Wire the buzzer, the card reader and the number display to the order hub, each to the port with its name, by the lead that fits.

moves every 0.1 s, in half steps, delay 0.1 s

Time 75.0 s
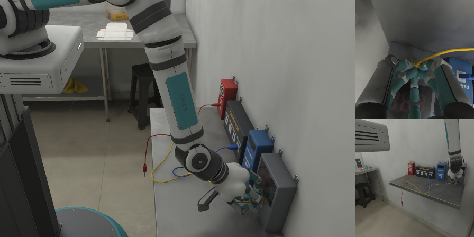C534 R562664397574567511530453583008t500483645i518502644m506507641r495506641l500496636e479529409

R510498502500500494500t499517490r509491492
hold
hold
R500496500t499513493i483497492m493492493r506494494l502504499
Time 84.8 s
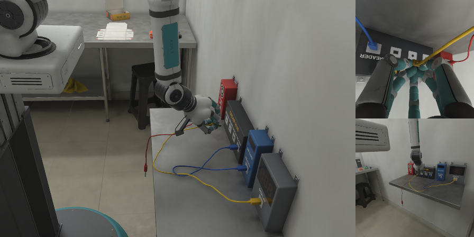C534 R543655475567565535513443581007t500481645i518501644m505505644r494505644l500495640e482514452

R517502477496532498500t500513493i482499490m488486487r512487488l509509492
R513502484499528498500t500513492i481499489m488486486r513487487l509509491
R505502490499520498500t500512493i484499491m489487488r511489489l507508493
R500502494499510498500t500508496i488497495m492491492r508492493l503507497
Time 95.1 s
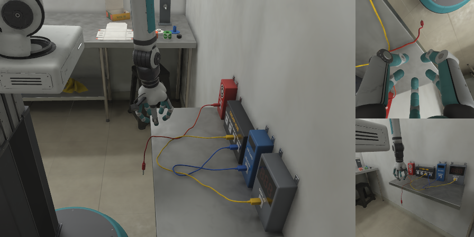C534 R485661490509599512485490598049t500468646i531490647m519526647r481526647l469490646e465499476

R430522526479472510500
R436522524478472508500
R442524518477470507500
R451524513477470504500
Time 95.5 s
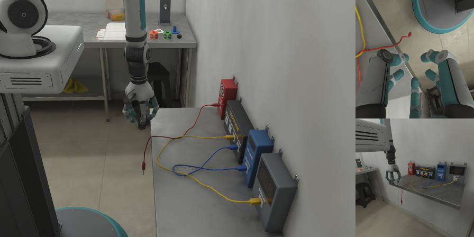C534 R473665495502600498466503594049t500468646i531490647m519526647r481526647l469490646e462501487

R461524510477470501500
R472522508479470500500
R480522504482468500500
R486524502483468499500
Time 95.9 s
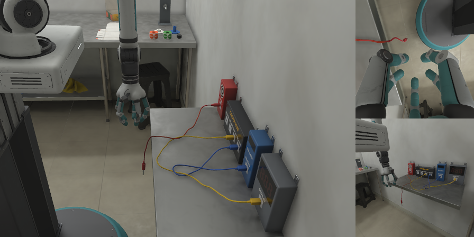C534 R466671497503598481445518582049t500468646i531490647m519526647r481526647l469490646e457507500

R490526501482468497500
R492530499482468497500
R492534497482466497500
R492538494482466494500
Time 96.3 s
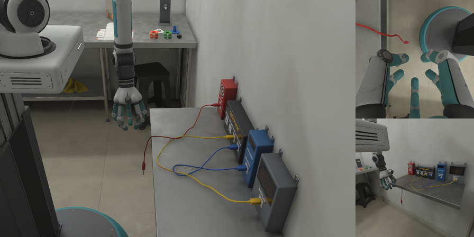C534 R464677497511594469427529562049t500468646i531490647m519526647r481526647l469490646e453515509

R493542495482468494500
R493548495482468494500
R493552492482468494500
R496554490482468494500
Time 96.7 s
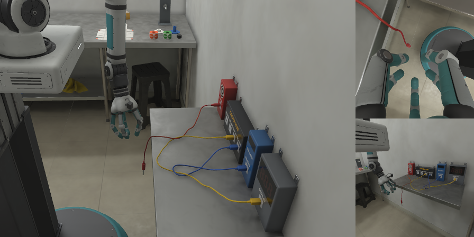C534 R463688496523589460416539537049t500468646i531490647m519526647r481526647l469490646e449528519

R498556489483468493500
R498562489483466493500
R500566487485466492500
R504570483487468491500
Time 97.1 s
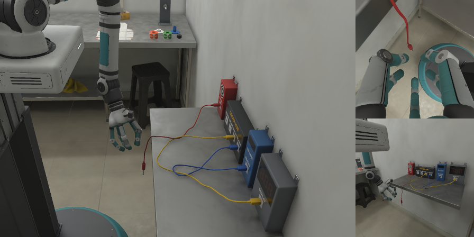C534 R463703493540580456412547505049t500468646i531490647m519526647r481526647l469490646e442551528

R506570482487468491500
R507560483491472492500
R505544488495480494500
R502522493497490497500
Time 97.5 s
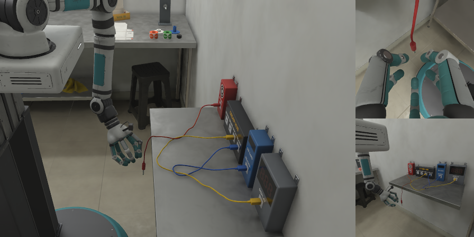C534 R465716490554574459416552484049t500468646i531490647m519526647r481526647l469490646e437569529

hold
hold
R500498497
R502498496t500501500i499501500m499499500r500499500l501500500
R512500492497502503500t500502500i496502499m497496499r502496499l504501499
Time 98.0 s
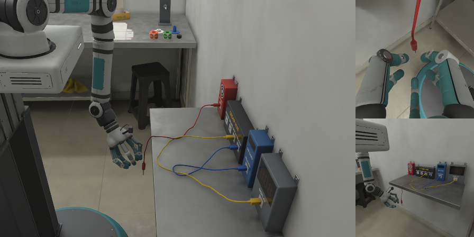C534 R466717490554574460416552482049t500468646i531490647m519526647r481526647l469490646e437570529

R524502488495502507500t500501500i499501500m499499500r500499500l501500500
R530502482497500505500
R530500479
R521498485
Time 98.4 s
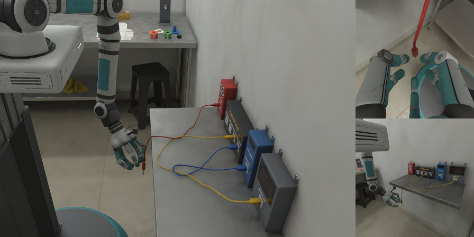C534 R471717487552574457415549482046t500469646i530491646m518525646r482525646l471490646e446570525

R512498490
R506498495500500500500
R500498497l499500500
hold
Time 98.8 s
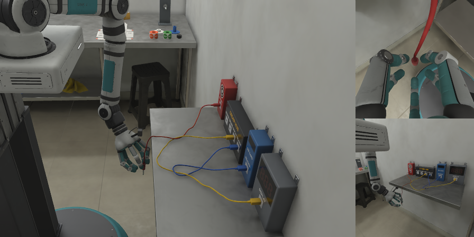C534 R473717485551574457414548482046t500469646i530491646m518525647r481525646l471490646e448570524

hold
Rt500501500i499500500m499499500r501499500l501501500
Rt500504500i495501500m497496500r503496500l505502500
Rt500508500i492502500m495493500r505493500l508503500
Rt500510500i490503500m494491500r507491500l510503500
Rt500511500i489504500m493490500r507491500l511504500
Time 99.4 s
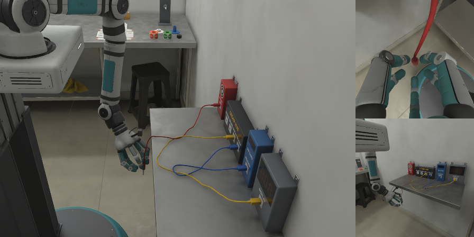C534 R473717485551574457415549482036t500474646i525492647m515521647r484521647l475492647e448570524

Rt500507501i494502500m496495500r504495500l506502500
Rt500501498i496500497m498497497r502498497l503501497
Rt500502496i491499494m497496495r503496495l505501495
Rt500505495i488500492m496494494r504494494l507502494
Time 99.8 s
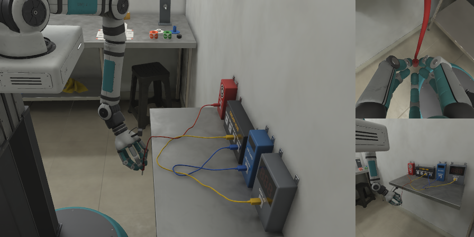C534 R473717485551574457415549482020t500480647i521496647m510514645r490514645l483495645e448570524

R499498498i490499495
Rt500507497i490500496m497495498r504495498l505502498
Rr502497499
Rm498498499
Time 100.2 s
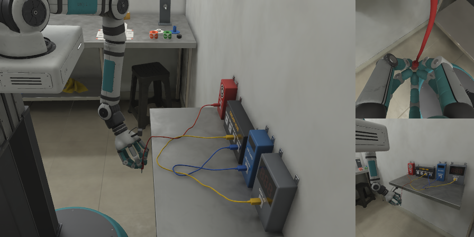C534 R473717485551574457415549482012t500481645i517499643m507508641r493509641l489496641e448570524

hold
hold
hold
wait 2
R490480504501508502500
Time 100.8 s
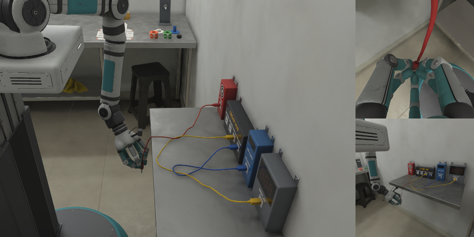C534 R473717485551574457415549482011t500481645i517500644m506508641r493509642l490496641e448570524

R481460509504518505500
R479446513508526506500
R479440513511532506500
R485440513512534505500
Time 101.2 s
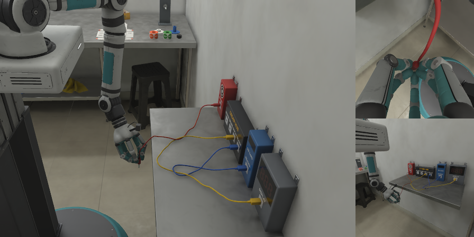C534 R470710487544577454412547494011t500481645i517500644m506508641r493509642l490496641e448560525

R491444511514534504500
R495448507514534504500
R497452505514534504500
R500454506514534504500
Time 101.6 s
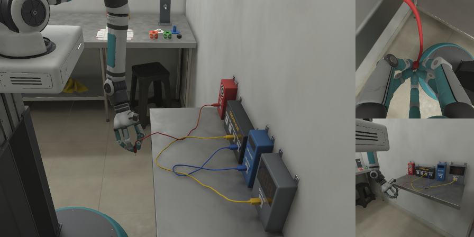C534 R467697490527584453413542525011t500481645i517500644m506508641r493509642l490496641e452540521

R501454504515534503500
R503456503517534501500
R504458502517534501500
R506458500515534503500
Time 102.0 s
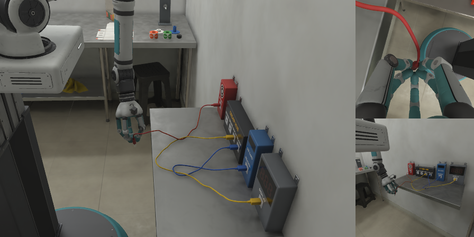C534 R467688491516589458421537548011t500481645i517500644m506508641r493509642l490496641e455530516

R506458500514532501500
R507458499516532500500
R507456496517534498500
R513456494516534497500
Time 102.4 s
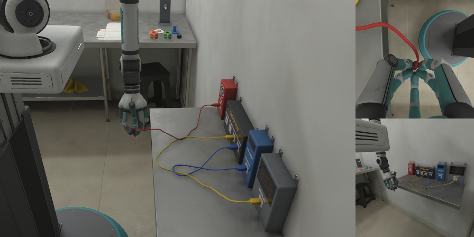C534 R468679492506594466436529571011t500481645i517500644m506508641r493509642l490496641e459519507

R516456494516532497500
R519456494517532496500
R522454492518532493500
R528452492518532493500
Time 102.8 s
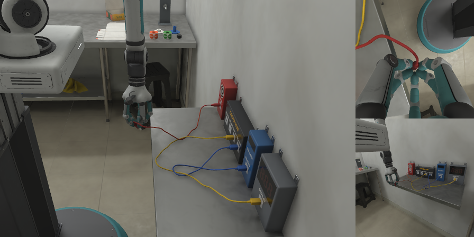C534 R473668492501598480460519590011t500481645i517500644m506508641r493509642l490496641e460505493

R530450492519530491500
R536446490522526489500
R542444490522524486500
R550446491524522485500
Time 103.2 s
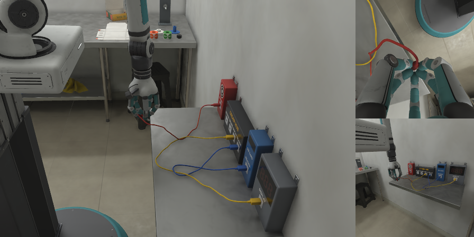C534 R481657490506600495482506598011t500481645i517500644m506508641r493509642l490496641e458494480

R559452494525520483500
R567468495525520483500
R571484497525520483500
R570492498524524485500
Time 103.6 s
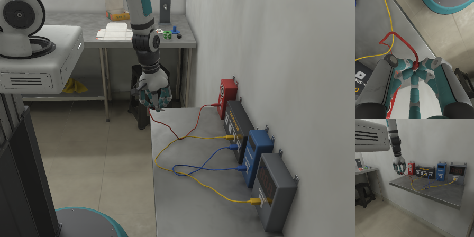C534 R495649490519598512497488599011t500481645i517500644m506508641r493509642l490496641e459490470

R565496499521526485500
R559498502519528486500
R557500501518530487500
R558502503517532486500
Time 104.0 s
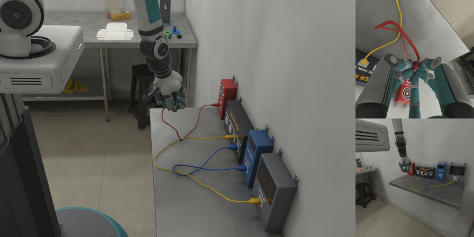C534 R510649491532592522515472595011t500481645i517500644m506508641r493509642l490496641e463493468

R559504504515532484500
R563510506514530485500
R567514508514528483500
R572516509513530481500
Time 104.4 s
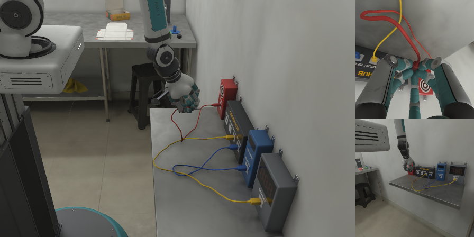C534 R524650492548585522533459585011t500481645i517500644m506508641r493509642l490496641e469500470

R571520512511528480500
R557520511508522482500
R541516507505516488500
R521506503
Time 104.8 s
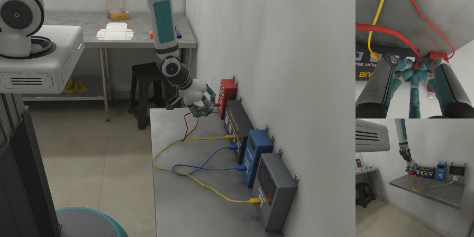C534 R538654494561577519542449575011t500481645i517500644m506508641r493509642l490496641e474508473

R503500500502502499500
hold
R499498498
hold
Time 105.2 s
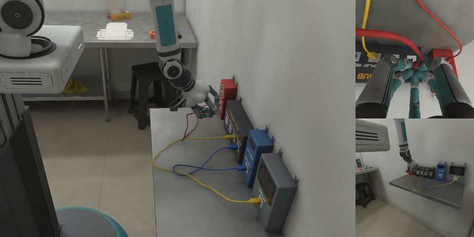C534 R541656495564575517543447573011t500481645i517500644m506508641r493509642l490496641e475510474

R499504498500500497500
R499516498
R504526499502498496500
R507532499
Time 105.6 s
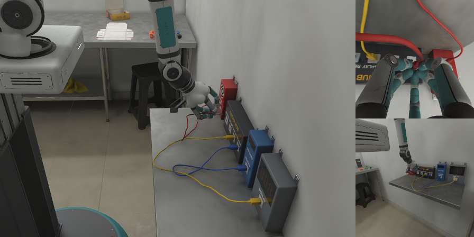C534 R542658495565574518542446573011t500481645i517500644m506508641r493509642l490496641e477514475

R509528498502498499500
R510520499502498499500
R508510501
R507504499
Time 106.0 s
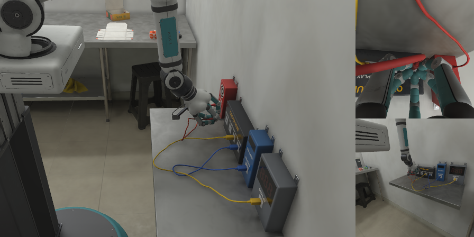C534 R544664495565573519540445573011t500481645i517500644m506508641r493509642l490496641e480519475

R504500499
R506498500
R508496501
R510498499
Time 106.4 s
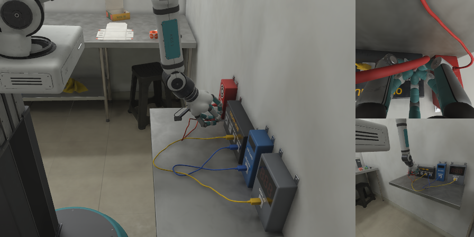C534 R546664496565573519540445573011t500481645i517500644m506508641r493509642l490496641e481520475

R510498499
R511498498
R513496500
R513496500
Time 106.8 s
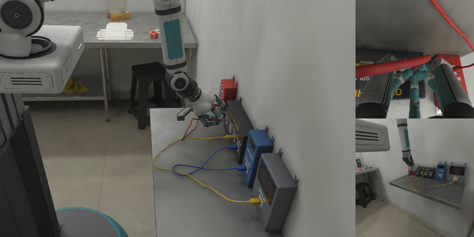C534 R549665496565573519540445573011t500481645i517500644m506508641r493509642l490496641e481521474

R510498499
R504498499500500497500
hold
hold
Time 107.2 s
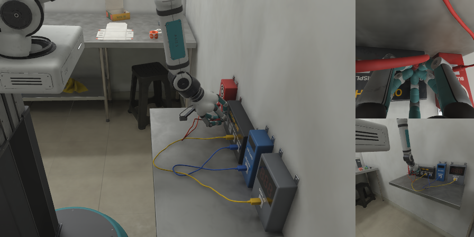C534 R550664496566573519540445573011t500481645i517500644m506508641r493509642l490496641e481521474

Ri492499497
Rt500502499i497498499m501502501r499502501l497500501
Rt500496501i504495502m506509504r494509504l490497504
Rt500491502i510494503m510514505r491513505l485496505
Rt500491501i510493502r491513504l486496504
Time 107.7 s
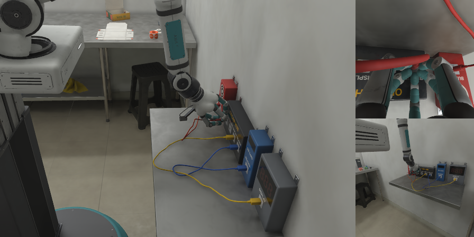C534 R550664496566573519540444573021t500477646i520498645m511515644r492512643l482494644e481521474

Rt500493501i509493502r490514505
Rt500498501i503496501r489515505l496499501
Rr488516505
Rt500501500r487516505
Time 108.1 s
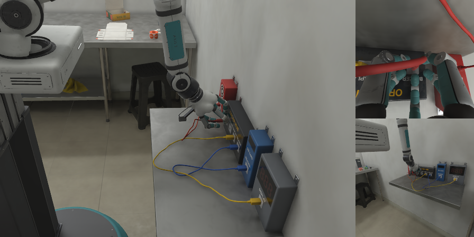C534 R549665496566573519540445573034t500471647i528491647m516522647r489516644l474491646e481521475

Rr487517505
R506494500r486517506
R500496500502506496500r485518506
R493496501502512493500r485518506
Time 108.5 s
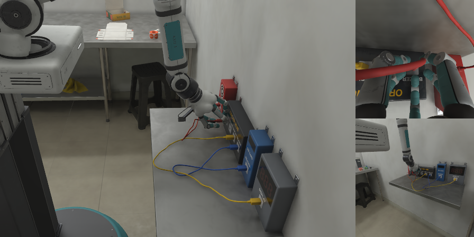C534 R549665496567572519540444573036t500472647i527491647m516522647r487519645l473491647e481521475

R484498500502516490500i499500500r486516505
R479500497504518489500r489513503
R476502497502518490500r492508502
R476502497502516490500r497502500
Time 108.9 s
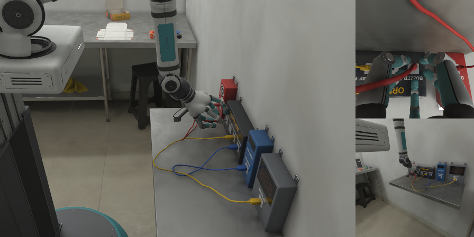C534 R545665496574566511545439566050t500472647i527491647m516522647r474535650l473491647e480524481

R483500496r507491498
Rr510488497
R497498497r509489497
hold
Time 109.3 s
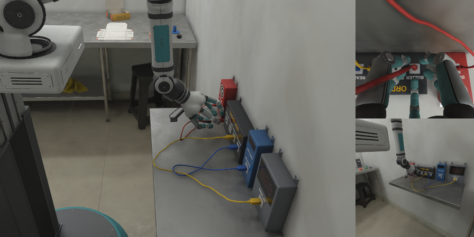C534 R543665495576564508545438564042t500472647i527491647m516522647r481526648l473491647e480525483

hold
hold
R497498500499502498500t500503500i496501500m498497500r502497500l503501500
R497500500t500507500i493502500m496494500r504495500l507502500
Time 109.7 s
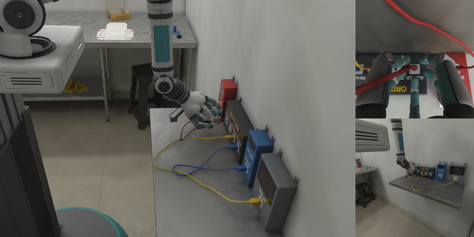C534 R543665495577564508546438564039t500473647i526491647m516522647r483523647l474492647e479525483

R499500498500500500500t500510500i490503500m494492500r506492500l510503500
Rt500511500i489504500m493491500r507491500l511503500
Rt500511500i489504500m493490500r507490500l511504500
R500496500t500505500i494502499m497495500r504495500l506502500
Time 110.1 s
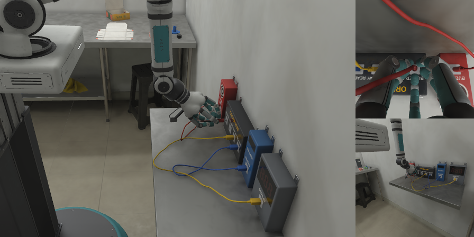C534 R543666495577564507546438564019t500483647i517495648m510514647r489515647l483494647e480525483

R504496499t500505500i495502499m497495499r504495499l505502499
R508496501t500504498i493502497m496495497r504495497l506502497
R513496500t500507497i490503495m494492495r506492495l509503495
R516496500t500507496i489504494
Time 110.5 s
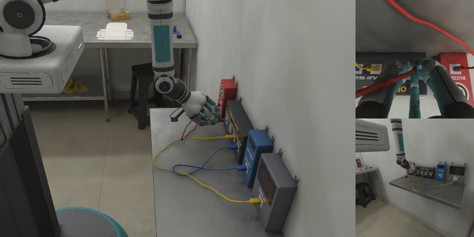C534 R544665496576564507546438564007t500488647i512496647m506508646r492510647l490497646e480525483

R517498501t500507496i488504493m495493495r506492494l508503495
R517498501t500508496i487505493m495493495r506491494l508502495
R517498501m494492495r507491494l509502495
R520496501t500509495i486505492r507491494
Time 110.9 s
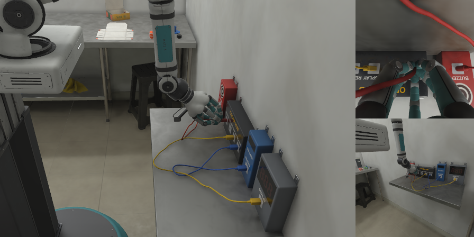C534 R547665496576564507546438564006t500487647i512495648m506506645r493509646l491497645e480525482

R525496502m494493495
R528496502
R528498502
hold
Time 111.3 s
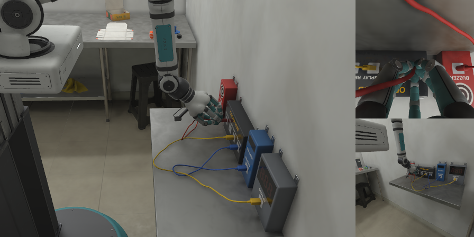C534 R547665496576565507546439564005t500486648i512494648m506505645r494508645l492495645e480525482

hold
R511498501i486506492r505493495
R499498498t500504497i493504495m497501498r501499498l501503498
R496498498t500493499i506500498m505511501r494508501l489499501
R496498498t500485500i515496499m511517502r490514501l481495502
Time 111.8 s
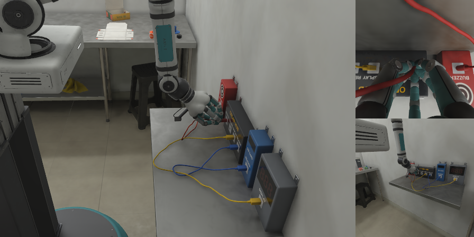C534 R547665496576564507546438564006t500486647i512495647m506507645r493509645l491496645e480525482

R493498498t500484500i516495499m511516502r490514501l482495502
R490496498
Ri506498500
Rt500499500i502500501
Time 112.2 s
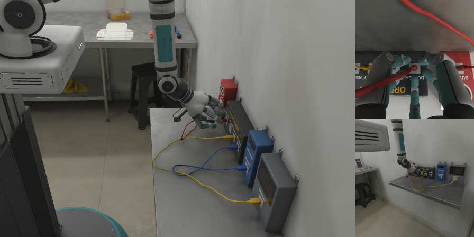C534 R546665496577564508546438564041t500470647i527491646m516522646r484523646l474491647e480525483

hold
hold
R493484498t500497500i503499500m503504500r498503500l496499500
R486466496t500493500i506498500m505506500r496506500l493498500
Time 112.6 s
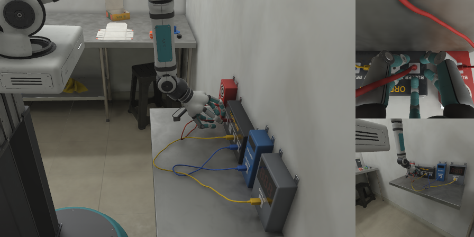C534 R546664496577564508546438564044t500470647i529491647m517524646r482524646l472491647e479524483

R478450496500500503500t500490500i509497500m506509500r494508500l490497500
R469438495498500504500t500489500i511496500m507509500r493509500l489496500
R458430494500500506500t500489500i512496500m507510500r493510500l488496500
R449426493499500508500t500489500i512496500m507510500r493510500l488496500
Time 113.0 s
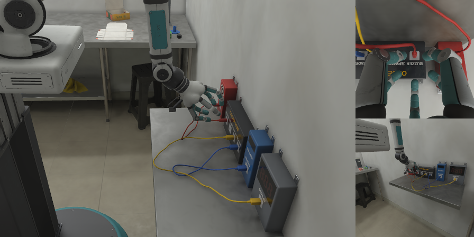C534 R540653495575566507547439564065t500459647i538488647m524532646r476532646l462488647e475514482

R445426492498500513500
R440430491499500517500
R434436491499500520500
R434442491497500521500
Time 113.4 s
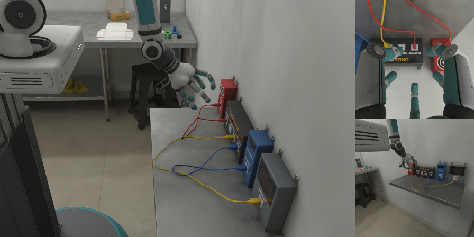C534 R527638494568573507553445565084t500450647i548485647m529540646r471540646l452485647e462496477

R445458492499500520500
R458474494500500516500
R478488496499500508500
R493496498
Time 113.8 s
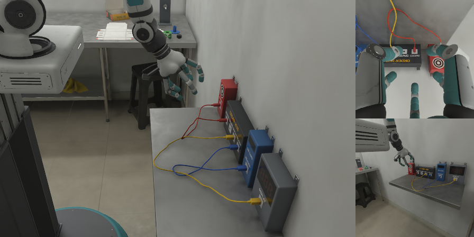C534 R516630493558582506560453565085t500449647i548485647m530541646r471541646l452484647e449484472

hold
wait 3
R497498497
R498498494
hold
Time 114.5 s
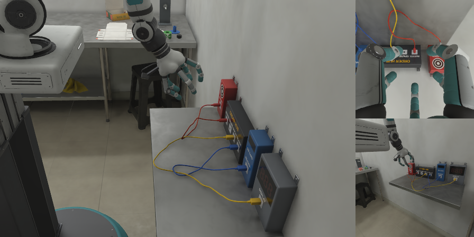C534 R516630493557582506560453565085t500449647i548485647m530541646r471541646l452484647e449484472

hold
hold
hold
hold
